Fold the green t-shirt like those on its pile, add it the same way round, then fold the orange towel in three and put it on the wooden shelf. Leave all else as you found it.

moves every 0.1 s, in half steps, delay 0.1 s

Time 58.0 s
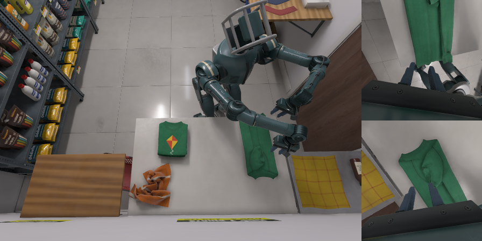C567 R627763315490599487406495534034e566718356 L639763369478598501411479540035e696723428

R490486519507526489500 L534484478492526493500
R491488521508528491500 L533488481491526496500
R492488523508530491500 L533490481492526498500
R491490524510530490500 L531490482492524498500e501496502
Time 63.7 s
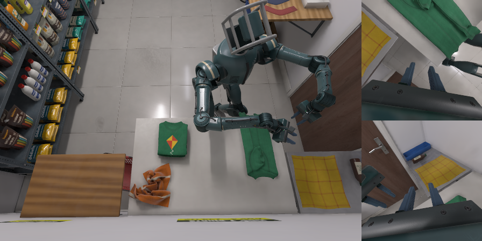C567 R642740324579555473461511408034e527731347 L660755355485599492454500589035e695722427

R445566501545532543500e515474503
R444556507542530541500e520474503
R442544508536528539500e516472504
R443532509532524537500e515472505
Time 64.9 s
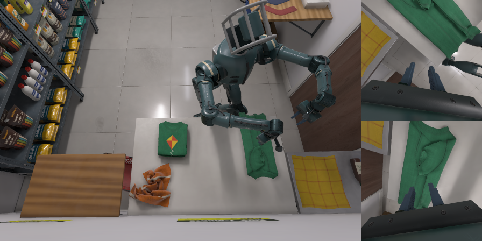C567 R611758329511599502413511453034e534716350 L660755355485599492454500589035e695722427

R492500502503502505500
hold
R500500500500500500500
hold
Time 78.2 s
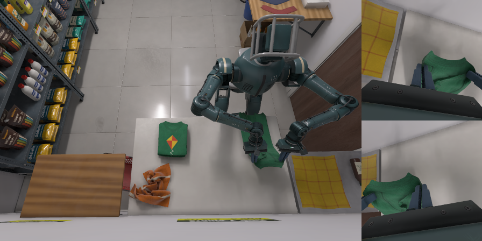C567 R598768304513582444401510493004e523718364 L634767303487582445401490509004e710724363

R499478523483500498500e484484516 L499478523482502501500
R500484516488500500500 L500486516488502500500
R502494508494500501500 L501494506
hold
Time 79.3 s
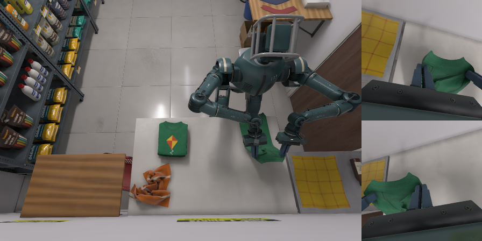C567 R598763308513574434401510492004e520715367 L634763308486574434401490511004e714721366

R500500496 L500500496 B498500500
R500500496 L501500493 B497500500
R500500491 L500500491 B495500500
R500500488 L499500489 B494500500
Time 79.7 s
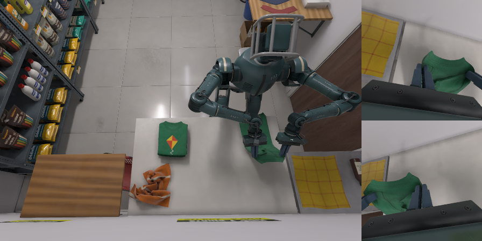C567 R598763308513574434401510492004e520715368 L634763308486574434401490511004e714721367

R500500488 L500500488 B494500500
R499500487 L501500486 B493500500
R499500482 L499502482 B492500500
R499500482 L499500482 B491500500
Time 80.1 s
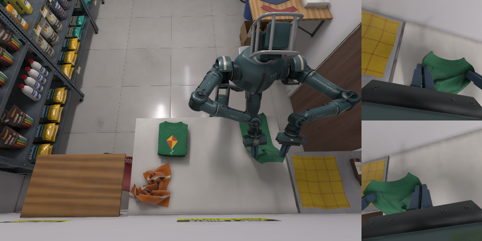C567 R598763308513574434401510492004e521715370 L634763308486574435401490511004e713722369

R500500479 L500500479 B490500500
R499500478 L500500479 B489500500
R499500478 L501498477 B488500500
R500500475 L500498475 B487500500
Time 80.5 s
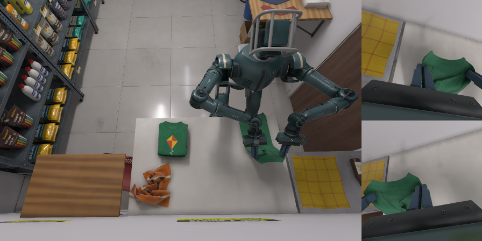C567 R598763308513574434401510492004e522716373 L634763308486574435401490511004e712722372

R500500472 L499500473 B486500500
R500500472e510500494 L500500472 B486500500
R498500471e510500494 L499500470 B486500500
R498500469e510502494 L499500470 B485500500
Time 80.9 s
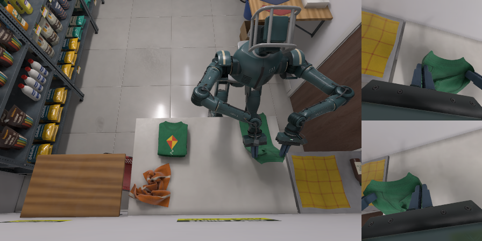C567 R598763308513574434401510491004e524717378 L634763308486574434401490511004e710723377

R498500469e512504493 L500502468 B484500501
R499498470e512504493 L500500468 B484500501
R500500468e512504493 L498498469 B484500500
R499502466 L500500468 B484500500
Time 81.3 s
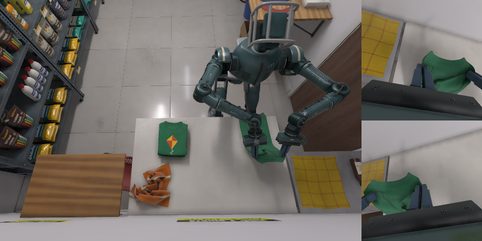C567 R598763308513574434401510491004e527718383 L634763308486574434401490510004e707724382

R500500468 L500500468 B484500500
R499498466 L499500466 B483500500
R497500467 L499500466e483496494 B483500500
R498500469 L500500468 B483500500
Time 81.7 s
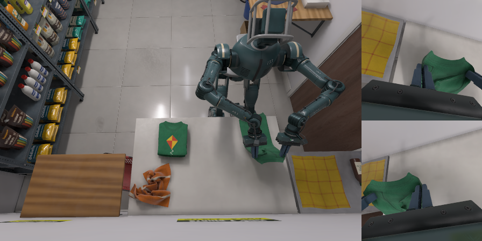C567 R598763308513574434401510491004e531719388 L634763308486574435401490510004e703725387

R499500466 L499498466 B483500500
R500500468 L500500468 B484500500
R498500469 L500500468 B484500500
R500500468 L500500468 B484500500
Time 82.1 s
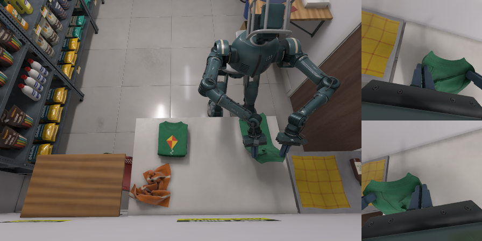C567 R598763308513574434401510491004e535721394 L634763307486574434401490510004e699725393

R498500469 L499500470 B484500500
R499500470 L499500470 B485500500
R499500470 L499500470 B486500500
R500500472 L499498470 B486500500
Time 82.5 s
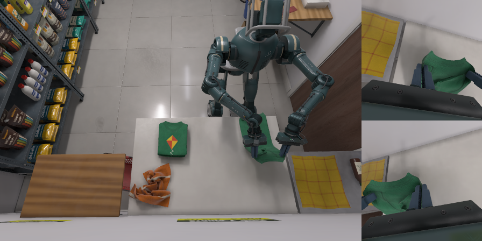C567 R598763308513574434401510491004e540723399 L634763308486574434401490510004e694727398

R499500473 L500498472 B486500500
R500500475 L500500475 B487500500
R499500478 L499502478 B488500500
R499500478 L499500478 B489500500
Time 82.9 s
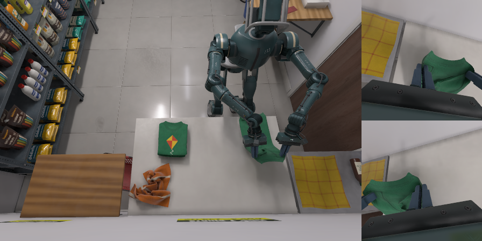C567 R598763308513574434401510491004e545726403 L634763308486574434401490510004e689728403

R500500479 L500498479 B490500500
R499500482 L501500481 B491500500
R499500482 L499500482 B491500500
R498500485 L500500484 B492500500
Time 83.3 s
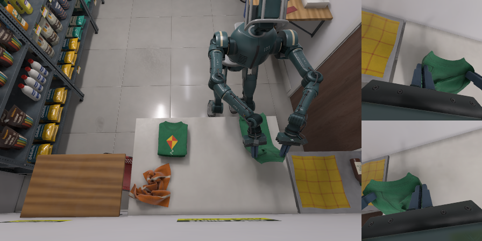C567 R598763308513574434401510491004e550727407 L634763308486574434401490510004e684729406

R500500488 L499500487 B493500500
R500500488 L500500488 B495500500
R500500491 L500500491 B496500500
R501500493 L501500493 B496500500
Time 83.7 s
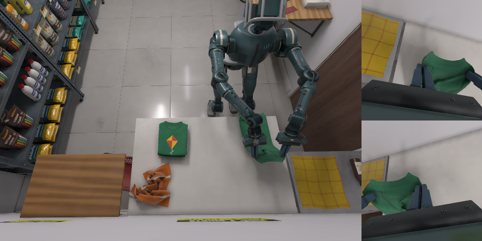C567 R598763308513574434401510491004e554728409 L634763308486574434401490510004e679730409

R500500496
L499500498 B498500500
R499500498
L500500500
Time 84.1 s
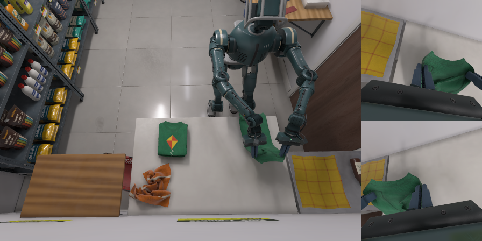C567 R598763308513574434401510491004e555729411 L634763308486574434401490510004e678730410

hold
hold
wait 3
R500492504496500500500 L500494504496500500500
R500486512491500500500 L500486512491500500500
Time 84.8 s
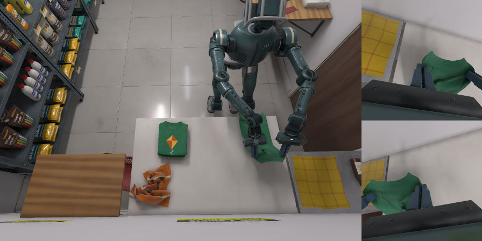C567 R598763308513574434401510491004e556729411 L634763308486574434401490510004e678730410

R499478519484500500500 L500476521485500502500
R499472526479498500500 L501472527479502500500
R500466532477498499500 L503470533475502500500
R498466538474498499500 L499466539471500502500
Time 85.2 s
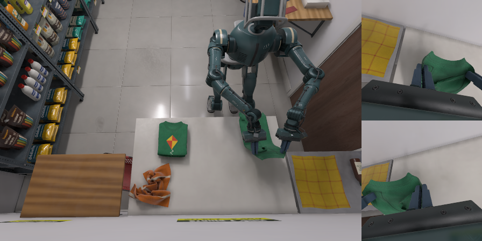C567 R598759312513566426401509490004e545725412 L634759312486566426401492512004e689728412

R500470541471498498500 L500470544470500503500
R501474543471498498500e450486521 L500472544471502502500
R502476545472498500500 L501476546473502501500e544500516
R502478547473500501500 L499478547473502501500e539500517
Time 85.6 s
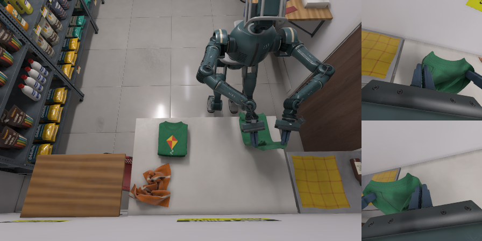C567 R597752321515548414401508487004e532722417 L634752321484548414401493514004e702727416

R501480550473500501500 L498480549473502501500
R501482550472498500500 L501482550473502501500
R502484552472498500500 L502486552473502501500
R502488552475498500500 L502490552475500500500
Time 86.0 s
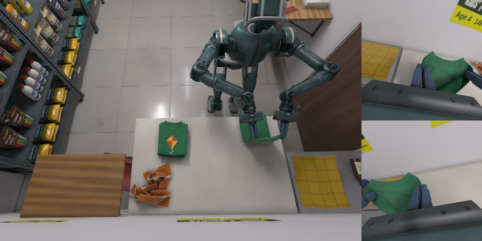C567 R598747332516529406401505485004e524723420 L634747332482529406402495517004e710729420

R502496552479498500500e480512509 L501496550479500500500e519514510
R501502550484498500500 L499500551484502500500e517512509
R501506550487500501500 L500506553487502501500e517516509
R503512549488500500500 L501512550488502500500e517518509
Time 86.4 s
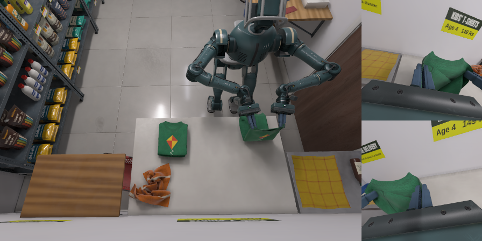C567 R598746344518513402402503483004e518726422 L634746344481514403402498518004e716732422

R502514545490498499500 L501516543488502500500e507518505
R501514538491498500500 L500514537491500500500
R501514530494500501500 L501512530494500501500
R500512521496500500500 L500512521496500500500
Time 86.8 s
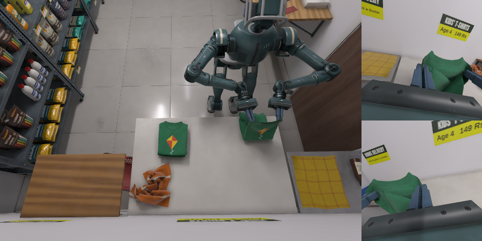C567 R598749354518505402402502482004e516730423 L634749354480505402402499520004e718736424

L500506509
R499502503 L499502503
hold
hold
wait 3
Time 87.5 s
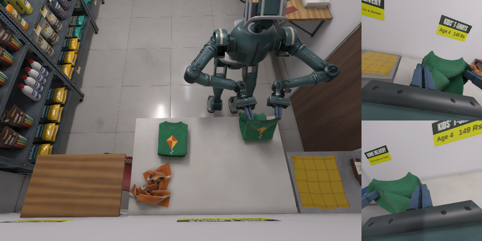C567 R598750357518504402402501482004e516732423 L634750357480504402402499520004e719738424

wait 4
L501500502
R503502505498500501500 L503504505
R506506510 L506506510497500499500
R510512517498500501500 L510510517
R511516524497500499500 L511514524496500500500
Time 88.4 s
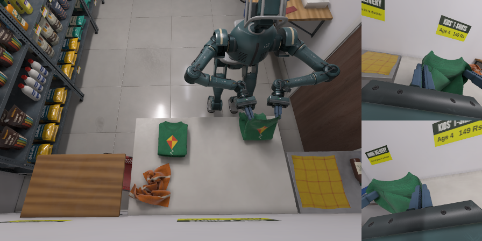C567 R599751359518503402402501482004e516732423 L635751359480503402402500520004e719739424

R514520529496500500500 L513520527496500500500
R513522532494500501500 L512522530496500500500e512512509
R511524531e514512492 L511524531496500500500e509510508
R507526528496500500500 L508524530495500499500
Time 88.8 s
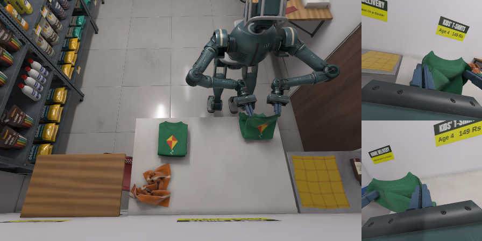C567 R601756365518499402402500482004e519736421 L638756365480499402402500520004e722742426

R505526529494498501500 L504526528495500499500
R501528527496498500500 L500528525496500500500
R498528524496500500500 L498528524496502500500
R496532525496500500500 L496530525496502500500
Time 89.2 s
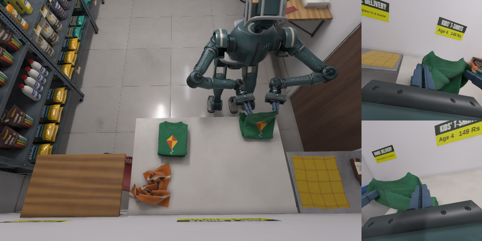C567 R602762371519496402402499481004e520740420 L638762371480496402402501520004e723746427

R495534524496498500500e504520500 L495532524496500500500
R492532523496498500500 L492534523496500500500e489522493
R491532521496498500500 L491536521495502499500
R491534521496500500500 L492534518495502499500
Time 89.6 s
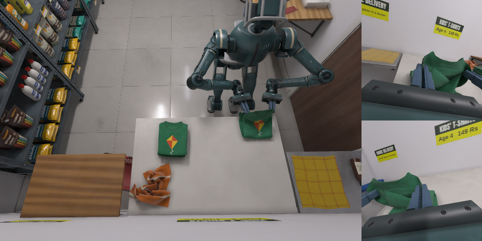C567 R600769377520493402402498480004e521745420 L637769376479492403402502521004e721752427

R494536517496500500500 L494536517496500500500
R496536516496498500500 L496536516496500500500
R495538515496498500500 L495536515496500500500
R495538515496500500500e497544511 L495538512e487522498
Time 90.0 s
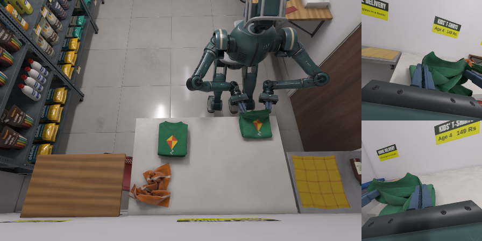C567 R599777380521489403402498479004e520751421 L636777380479489403402503521004e719758427

R497534511e496542514 L497534511497500499500e489516497
R498530508498500501500e496536514 L498530508497502499500
R499522505e494528513 L499522505
R498516504498500501500e495524512 L499516503498500501500
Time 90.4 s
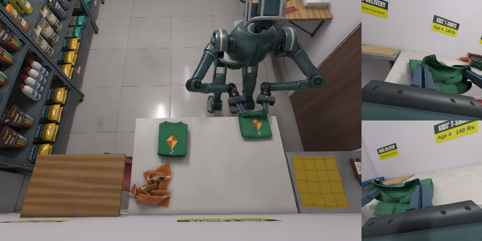C567 R598784383521487403402497480004e520760423 L635784382478487403402503522004e716763427

R498510501 L499508503
hold
hold
L500500500
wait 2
R499500505500500500525
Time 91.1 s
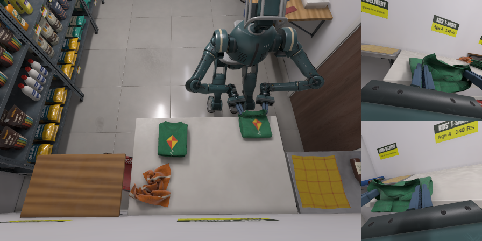C567 R598786383521486403402496480004e519763425 L635785383478486403402503522004e716764427

R500502512
R499502514
R500500512
R498502513
